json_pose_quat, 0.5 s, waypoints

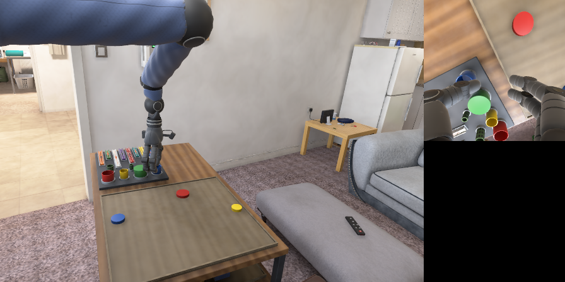R 772 -212 88, -6 -2 -100, -92 -40 6, 54, tips 0 -38 167, 15 38 169, -15 38 169. Base. Camera -41 -923 616, 82 45 -35, 49 -87 5
{"arm": {"position": [0.772, -0.212, 0.088], "rotation": [0.025, 0.836, -0.548, -0.019], "gripper": 0.054, "thumb": [0.000, -0.038, 0.167], "index": [0.015, 0.038, 0.169], "middle": [-0.015, 0.038, 0.169]}, "base": [0.000, 0.000, 0.000]}

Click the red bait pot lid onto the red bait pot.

{"arm": {"position": [0.767, -0.334, 0.070], "rotation": [0.043, 0.835, -0.549, -0.025], "gripper": 0.044, "thumb": [0.000, -0.031, 0.163], "index": [0.015, 0.032, 0.165], "middle": [-0.015, 0.031, 0.165]}, "base": [0.000, 0.000, 0.001]}
